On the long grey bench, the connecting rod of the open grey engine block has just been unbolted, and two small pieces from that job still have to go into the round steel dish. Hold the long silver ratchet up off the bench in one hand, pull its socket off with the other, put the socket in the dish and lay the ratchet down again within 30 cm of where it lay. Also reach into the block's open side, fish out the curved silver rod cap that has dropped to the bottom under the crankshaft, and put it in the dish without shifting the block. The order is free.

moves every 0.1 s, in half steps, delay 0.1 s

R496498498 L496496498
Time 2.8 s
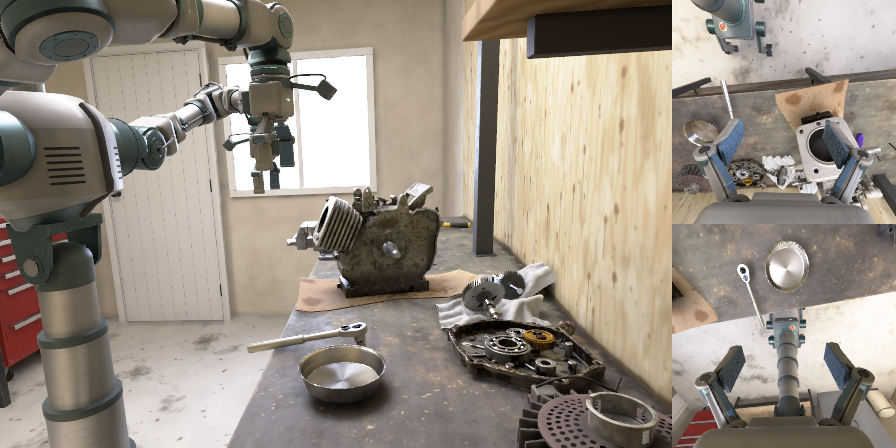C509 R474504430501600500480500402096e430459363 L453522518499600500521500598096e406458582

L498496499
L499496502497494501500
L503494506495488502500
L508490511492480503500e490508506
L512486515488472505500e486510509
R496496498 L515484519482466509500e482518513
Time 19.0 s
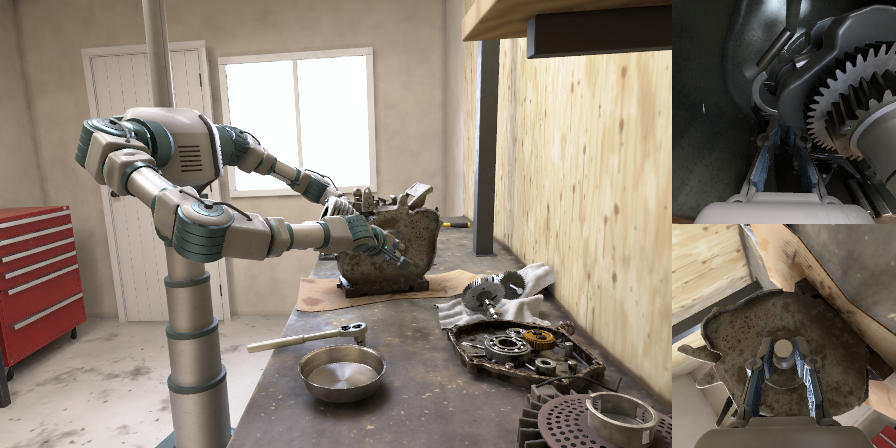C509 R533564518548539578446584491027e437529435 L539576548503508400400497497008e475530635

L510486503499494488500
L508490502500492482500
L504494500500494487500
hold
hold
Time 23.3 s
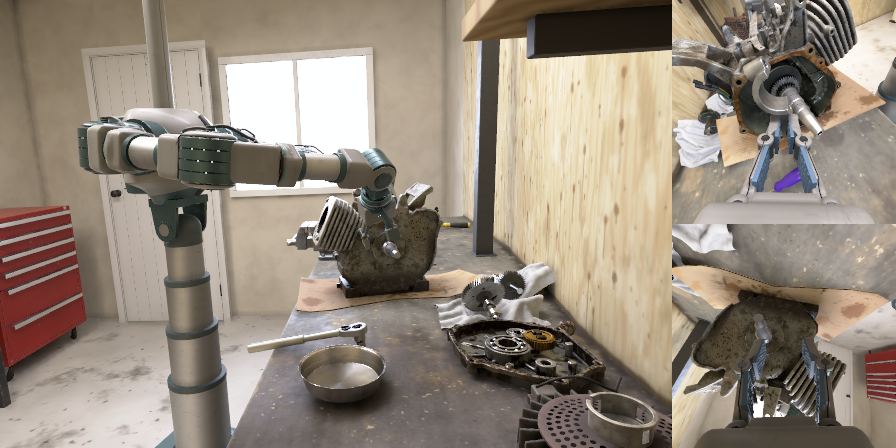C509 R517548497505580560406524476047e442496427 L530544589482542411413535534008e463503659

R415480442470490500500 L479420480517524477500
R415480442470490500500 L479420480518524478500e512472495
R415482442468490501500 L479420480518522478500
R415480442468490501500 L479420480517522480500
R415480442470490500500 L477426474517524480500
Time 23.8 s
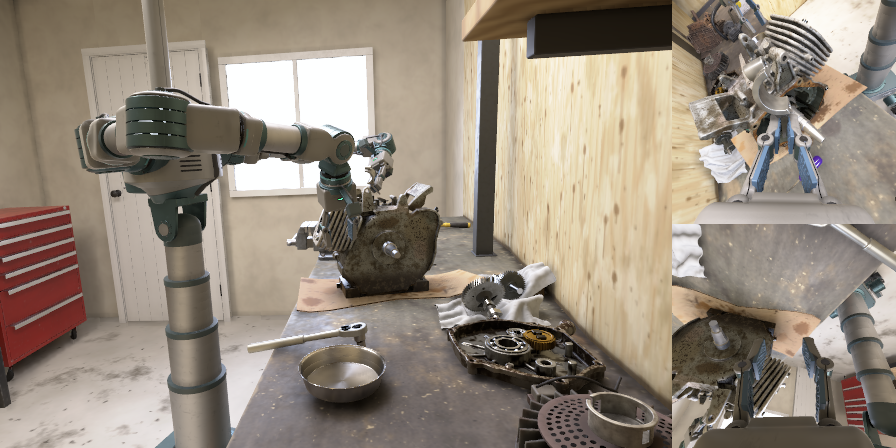C509 R496544483502593538408517464047e432486416 L525525585476560424430544556008e464497659

R417480443470490500500 L478430468517524477500
R417480443470488502500e461460479 L479438458517524477500
R417480443470488502500 L481446447518524478500
R415478442468490501500 L480456435518522478500
R422480446470492500500 L481464424517522480500
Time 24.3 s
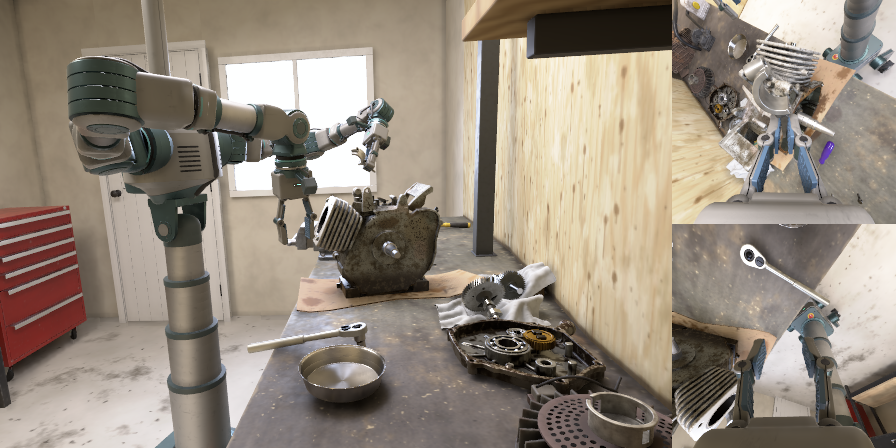C509 R474539468501599511413506452047e418475407 L520509574476577441455545577008e471492653

R451488465481496501500 L482474414517524480500e556480441
L483484403516522479500e553478433
L484492397516520479500
L484498397516520479500
R497496501 L484498397516520479500
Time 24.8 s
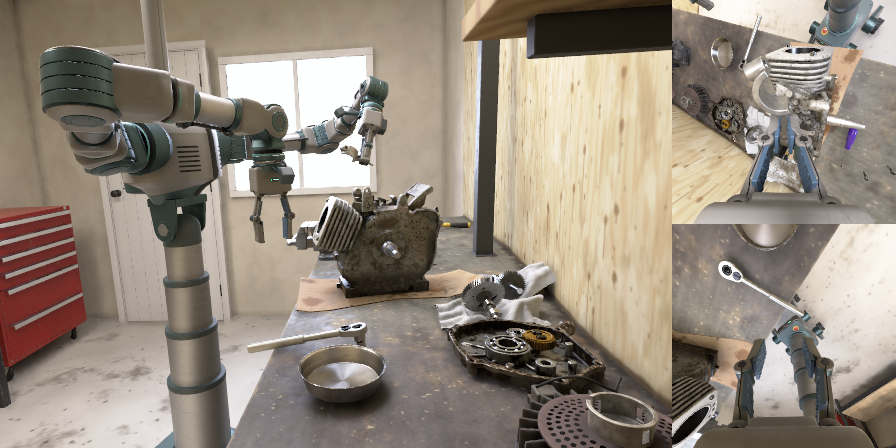C509 R466537462500600500414500449047e411472404 L516505549482590459481537591008e485487636

L483500396515520481500
L483500396515520481500
L484500397516520479500
L483500403516520479500e521468396
L483500416517522477500
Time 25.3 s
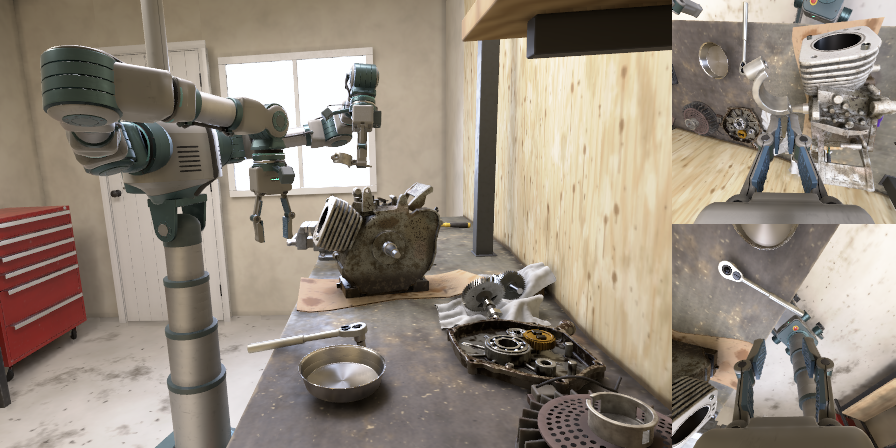C509 R466537462500600499414500449047e412472404 L512506521494597476505524597008e496481609

R497496501 L484500444517524477500
L485498476517522477500
L490496524517522477500
L492496559516522479500
L494498551511512488500
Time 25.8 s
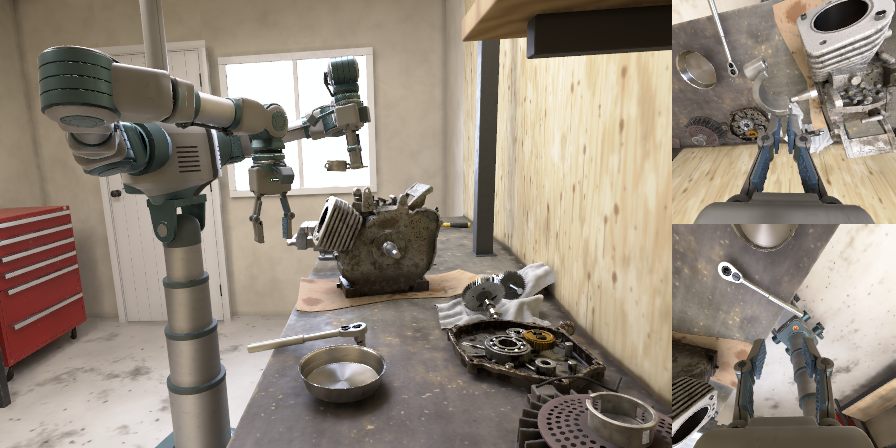C509 R466537461500600500414500449047e412472404 L509506514512599492530504595008e497474594

hold
hold
hold
hold
hold
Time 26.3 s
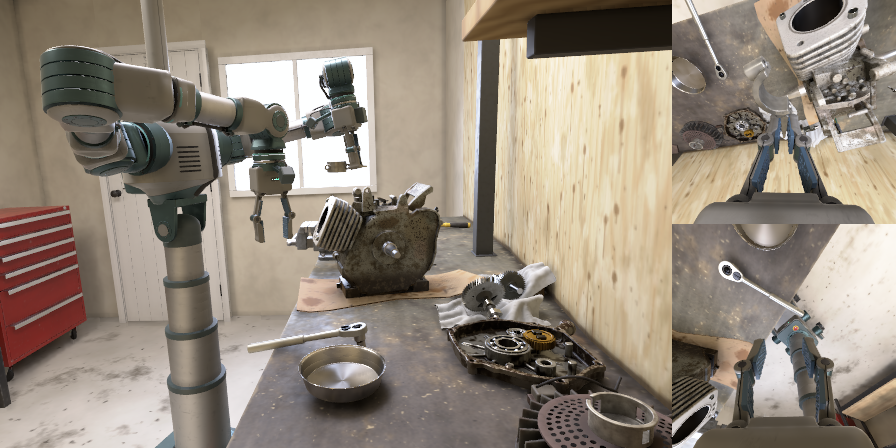C509 R466537462500600500414500449047e412472404 L509506518515599495533499594008e497473598

R498498504 L498496504
L500498504
L500498504
hold
R498496504
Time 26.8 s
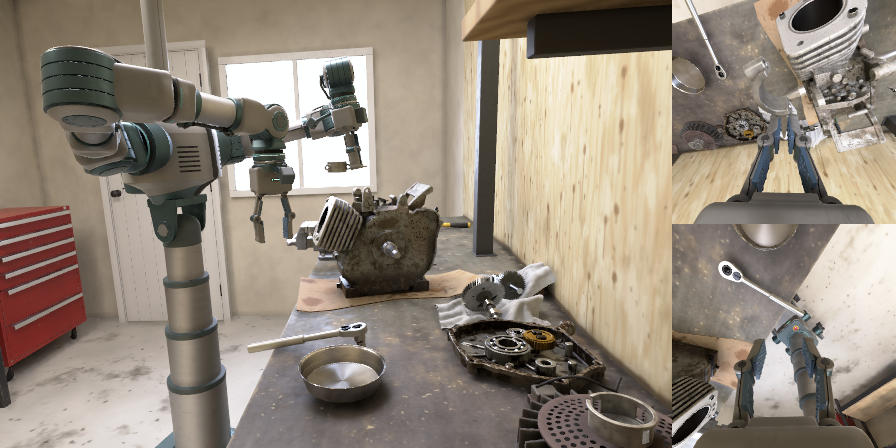C509 R466537462500600500414500449047e412472404 L509507518515599495533499594008e497474598

hold
B500498501
B501493502
B502485504
B504476507
R495500488 B505467510
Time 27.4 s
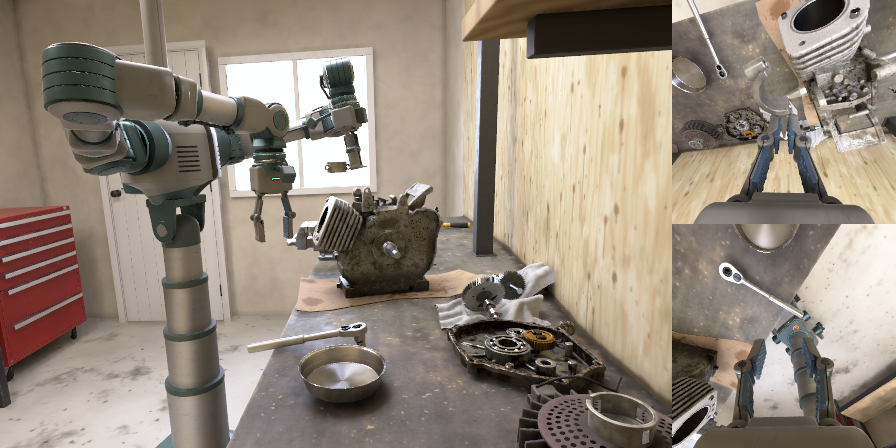C509 R466537461500600499414499448047e412472402 L509507517515599495532500595008e496474596

B506460512
B507454514
B508449515
B509444517
B510440519
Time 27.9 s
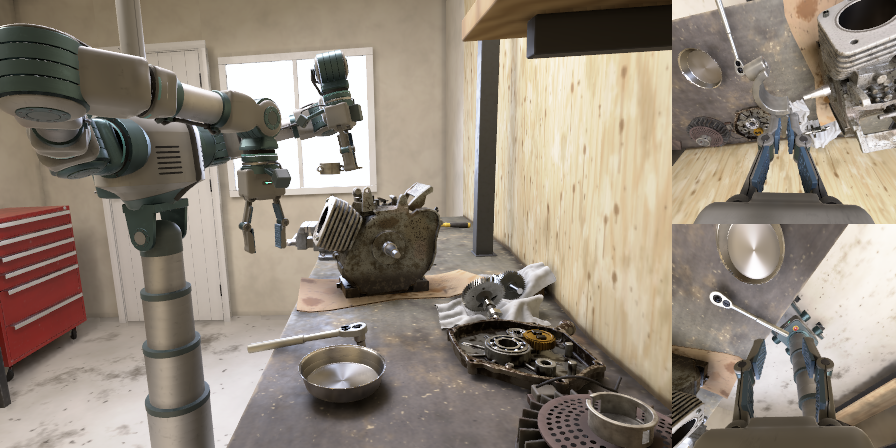C509 R465537438500600500417500444047e413473379 L505506497515599496527500596008e489473577

B511436520
B511434520
B511432520
B511431521
B511431521
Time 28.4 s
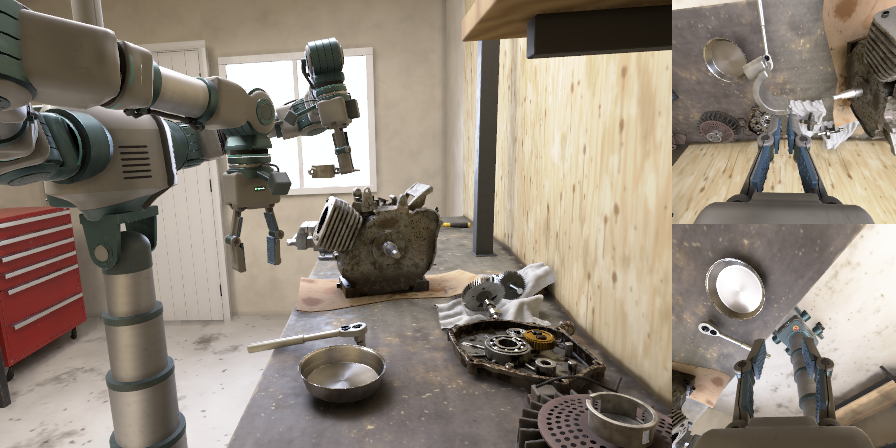C509 R467537408500600500422500438047e421472347 L502507470516599497519500598008e480473550

B511433520
B511436519
B510440518
B509444517
B508448516
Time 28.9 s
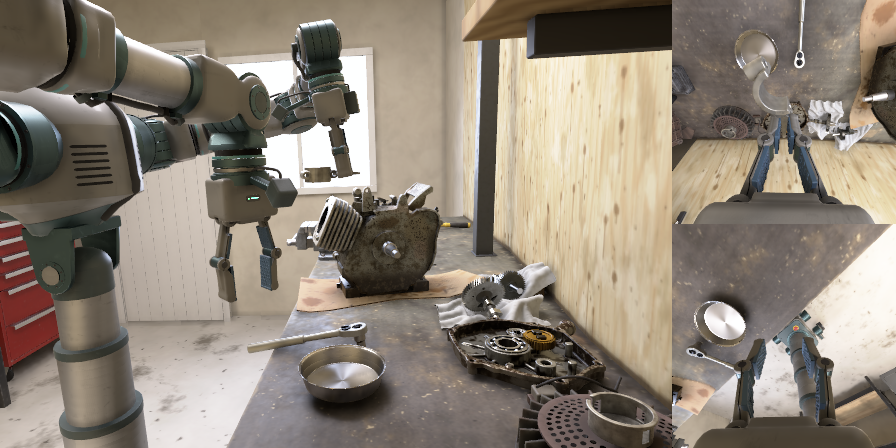C509 R471538378500600500426500432047e430472314 L501507442516599499512499599008e473474521

B507454514
B506461512
B505468510
B504476507
B502484505
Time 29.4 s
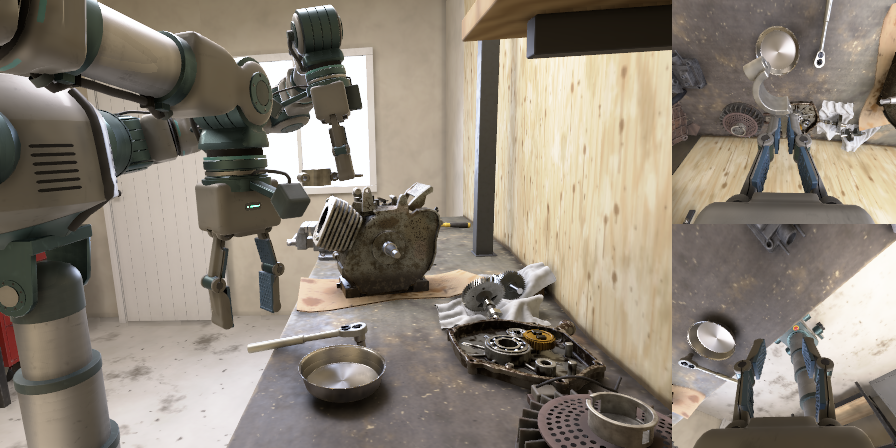C509 R475538360500600500430500429047e438472293 L502507425516599500507499600008e470474502

B501492502
hold
hold
hold
hold
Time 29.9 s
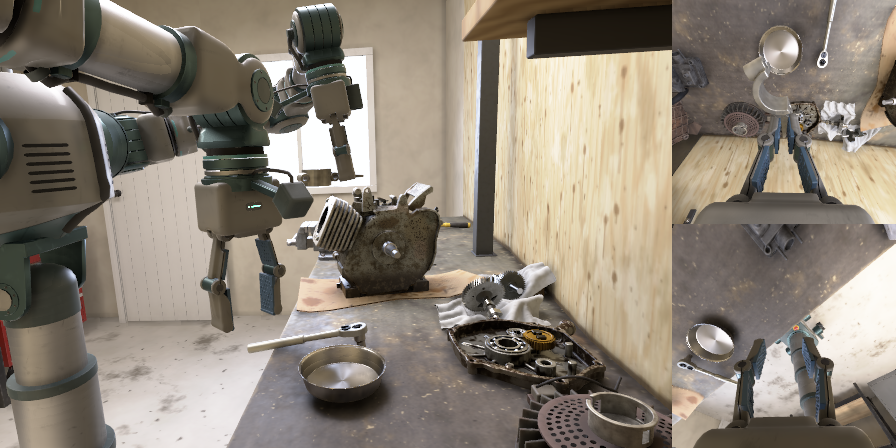C509 R475537359500600500430500428047e439472289 L502507424516599499507500600008e469474499

hold
L497504494 B500500500
L498542499
L498584504
L501604507
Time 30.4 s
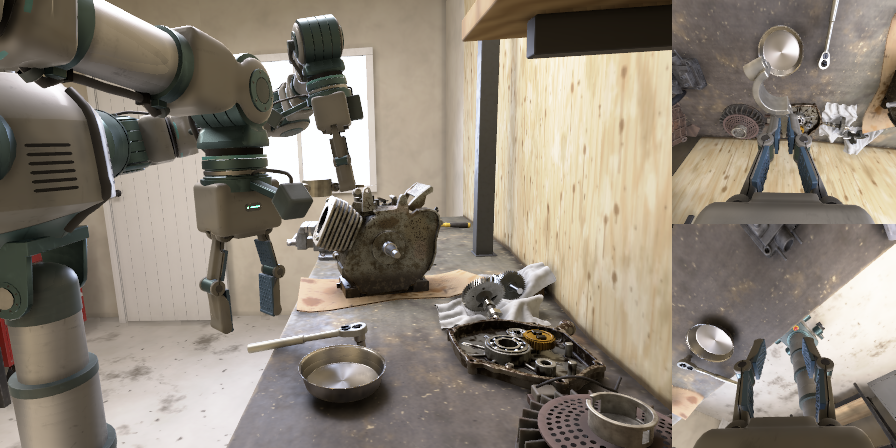C509 R475537358500600500430500428047e438472288 L502516424516599500507499600008e470479499

L501606507
L499604506
L497602505
R496496503 L497602505
L499604506
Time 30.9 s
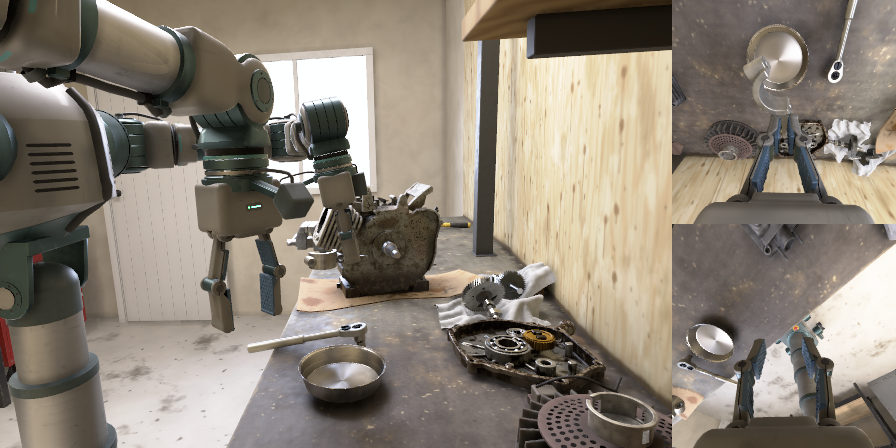C509 R475537358500600500430500428047e438472289 L502543425516599499507500600008e470491501

L499604506
L500602504
L498602504499500497500
L498600504
L498590504
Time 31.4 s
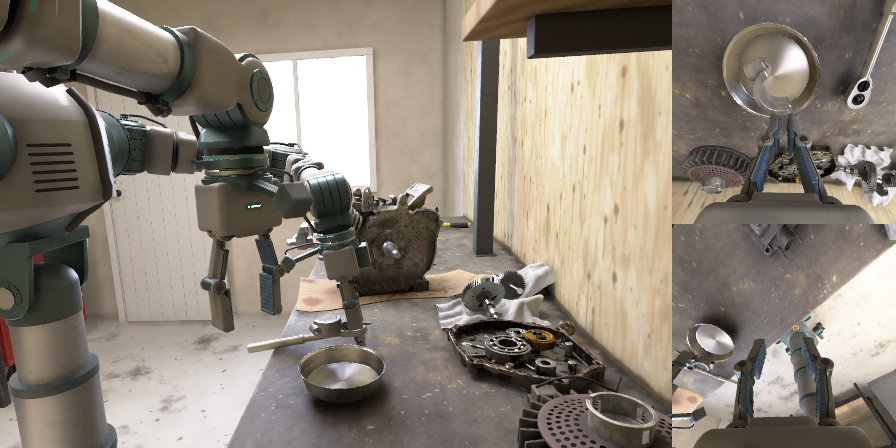C509 R475537359500600500430500428047e438472289 L503576425516599499506500600008e468509501

L498576504
L498556504
L499534502500502500517
L499514502
hold
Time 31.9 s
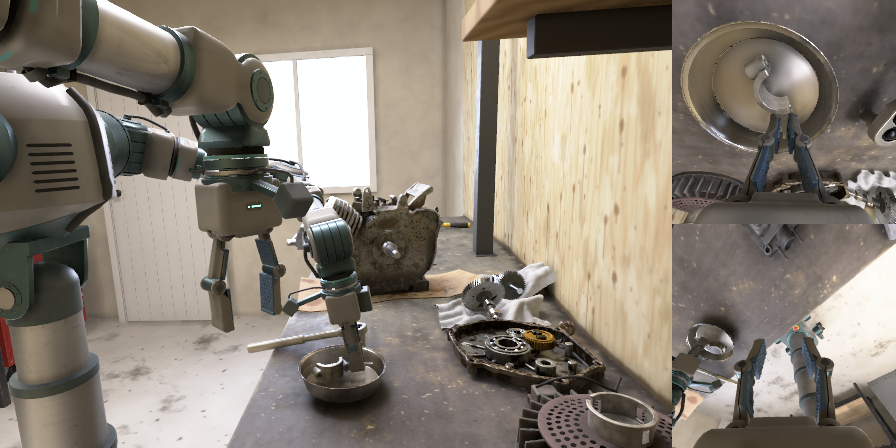C509 R475537359500600500430500428047e438472289 L503590426516599499507500600012e467515499

hold
L497496501
hold
L497490501
L497458501
L498424504500498500506
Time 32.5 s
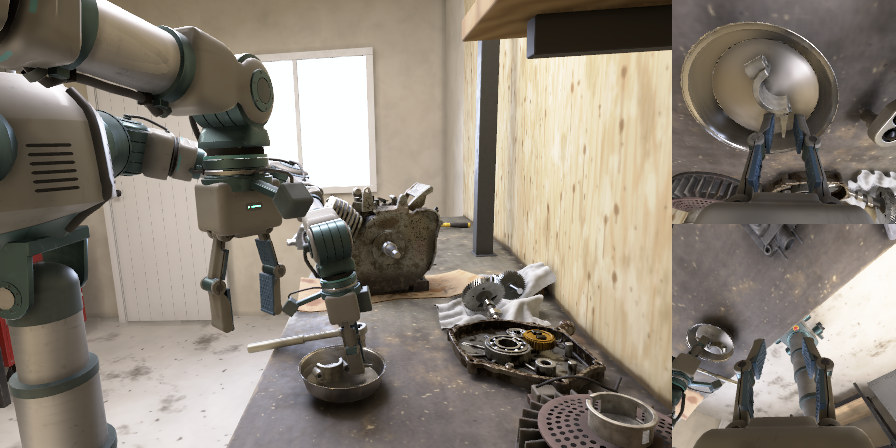C509 R475537359500600500430500428047e438472289 L503586426516599499507500600025e467514500

L490414519
L480426542500500500511
L473454565
L469480581500500500505
L467494589
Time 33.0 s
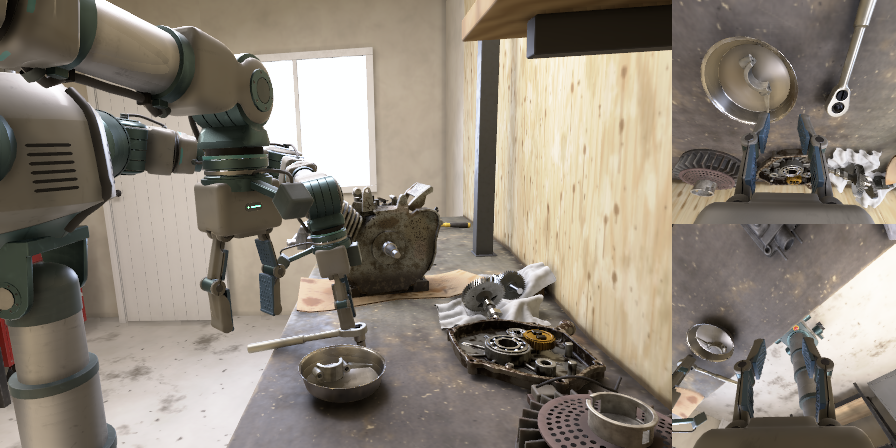C509 R475537358500600500430500428047e438472289 L498571438517599499507500600042e462506514

L464498590500500500506
L465498588e443484569
L466498582
L478498550
L492498516
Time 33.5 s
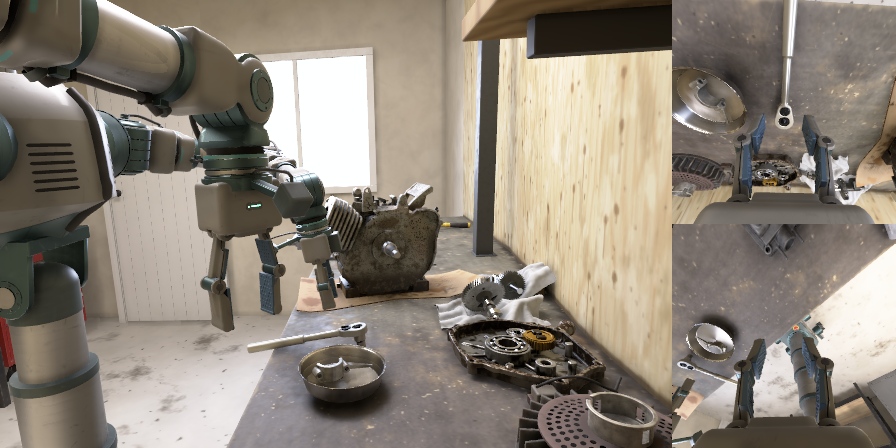C509 R475537359500600500430500428047e438472289 L490571459517598498507500600048e449503530

hold
hold
hold
hold
hold
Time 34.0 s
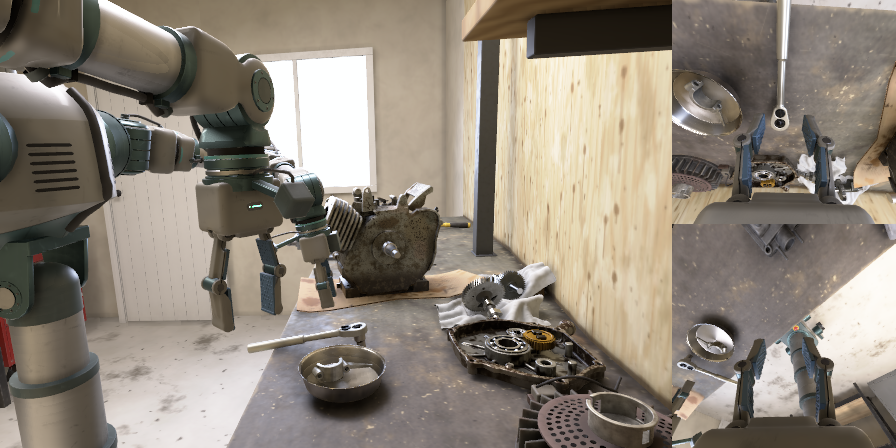C509 R475537359500600500430500428047e438472289 L490571460517599499507500600049e447502531

hold
hold
L500532496501500498497
L500564491501502498494
L500570491
L501560494
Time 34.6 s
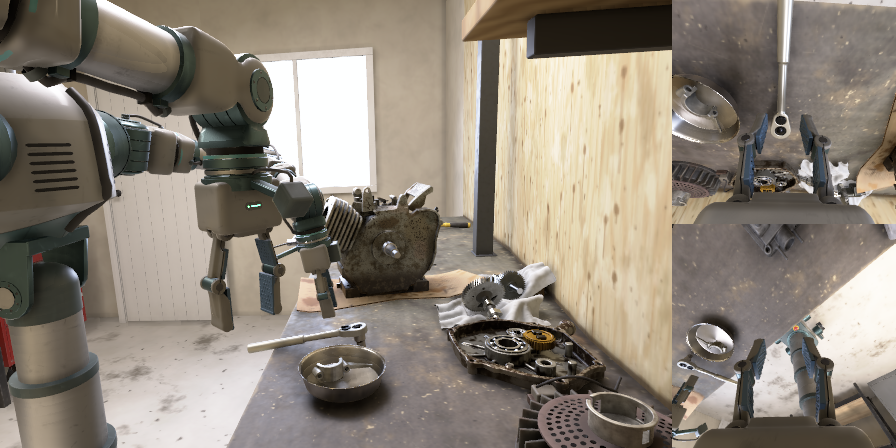C509 R475537359500600500430500428047e438472289 L491580458517598499507500600042e449507529

L501546498
L503534499
L502518501
L498502499500500500497
hold
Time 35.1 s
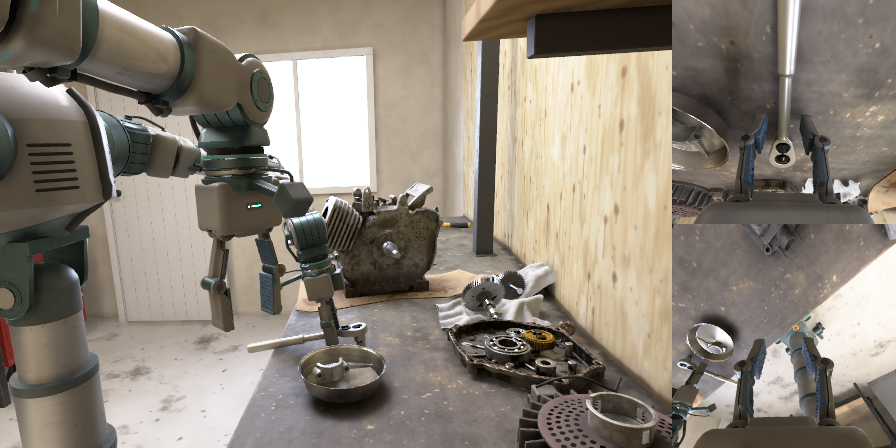C509 R475537359500600500430500428047e438472289 L492590458517598499507500600043e449511527

L498496499500500500465
hold
hold
hold
hold
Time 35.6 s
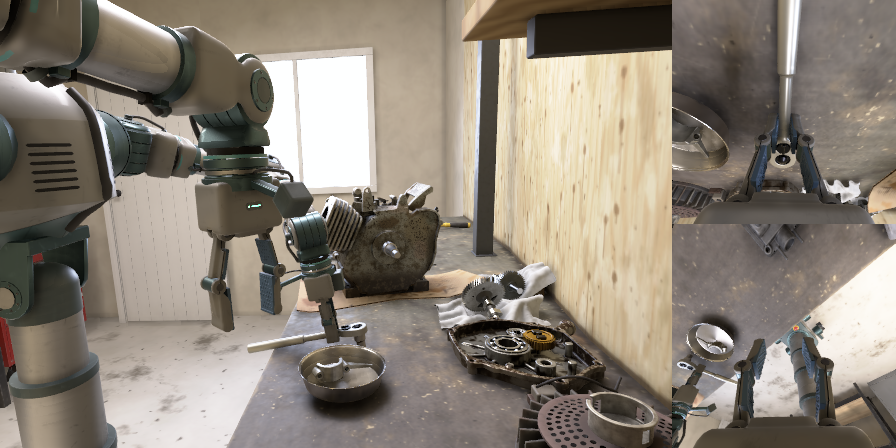C509 R475537359500600500430500428047e438472289 L492590458517599499507500600013e449511527

hold
R500498504502502501500
R507506522510510503500
R514512541517520507500 L498492499
R518514548520524508500 L498472499
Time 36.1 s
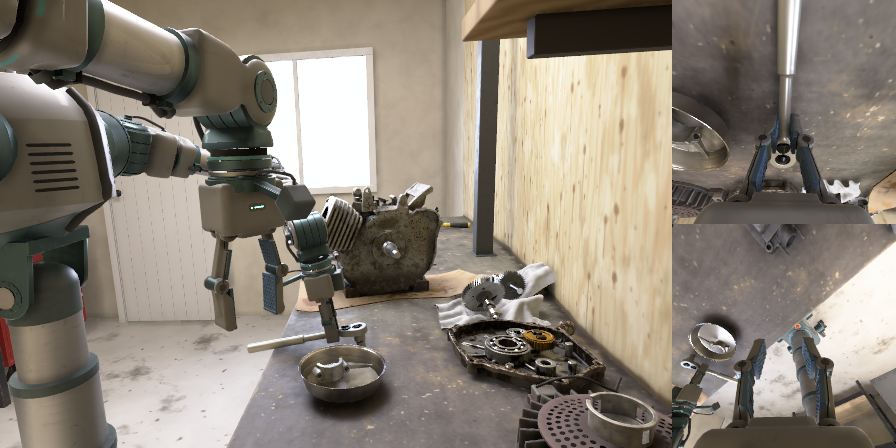C509 R476538361499600503428501431047e439473289 L492590458517599499507500600013e449511527

R519514550523524508500 L498446499
R517516550524524506500 L497430494496502500500
R517514550523524508500 L492426485489502503500
R517514550523524508500 L491436470481502506500
R517514550523524508500e516524513 L492454460473502508500
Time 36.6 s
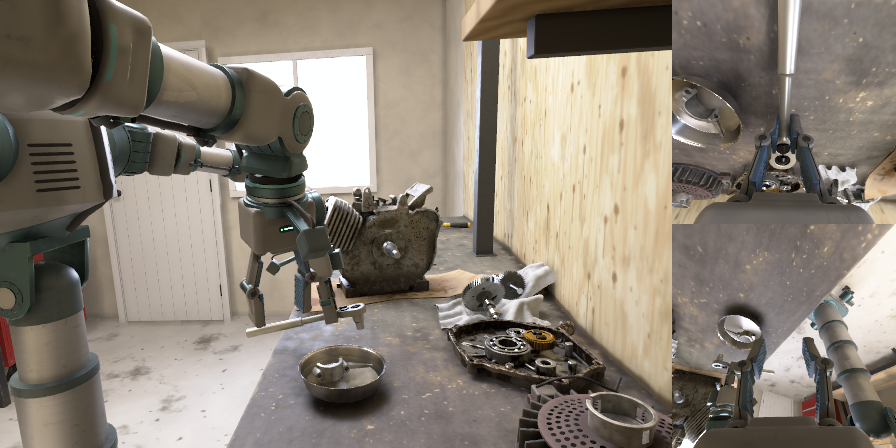C509 R483543376493596526413507452047e446481294 L491576456516598493508506599013e448505530

R519516550523524508500e517524516 L492466455469502508500
R520514549524524506500e515528515 L490472454468502510500
R518514548524524506500e513528514 L488474455468504510500
R517514550523526508500e513530514 L488472455469504508500e496502503
R517514550523526508500 L488474455469504508500e497504501
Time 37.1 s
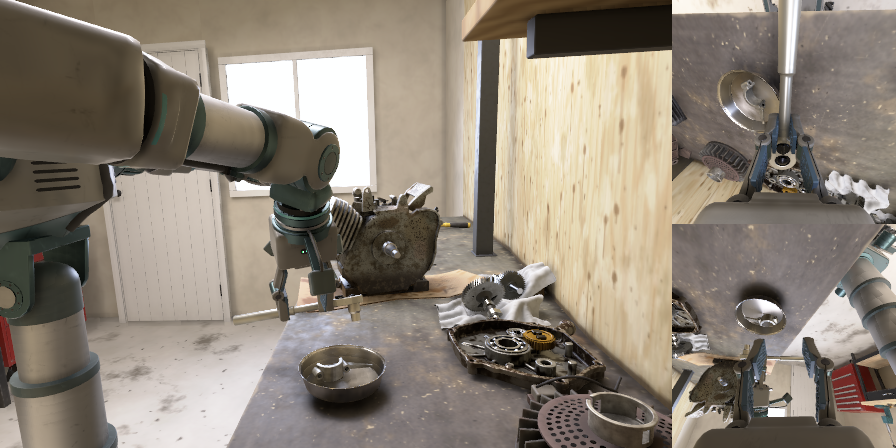C509 R489548390495588547404508475047e450488298 L489569444507593465509535593013e446506532

R520512549524524506500 L490474454468502510500e498508499
R520514549521524507500 L490476454468502510500
R520514549523526508500 L490474454466504509500
R518514548523526508500 L490472454466504509500
R517512545521522507500 L490474459470502509500
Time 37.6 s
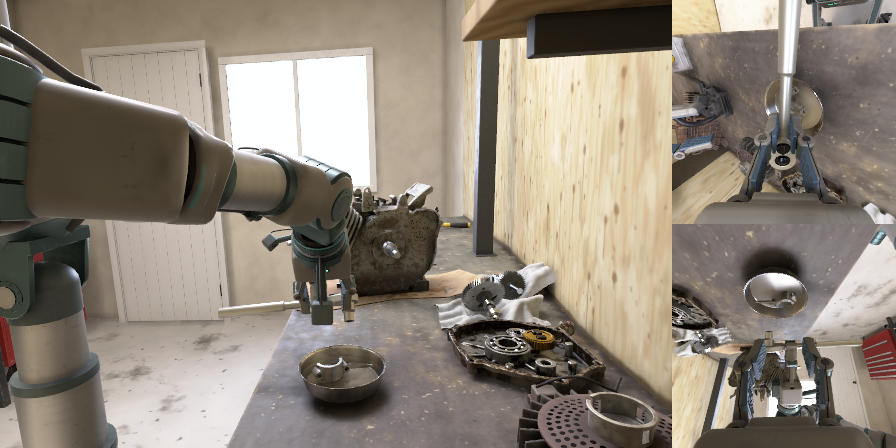C509 R495553404502576565400503499047e453496302 L487563432498578438508562578013e445509532

R508506527514514503500 L492484473482500504500
R501500507 L496492491493500501500
hold
hold
hold
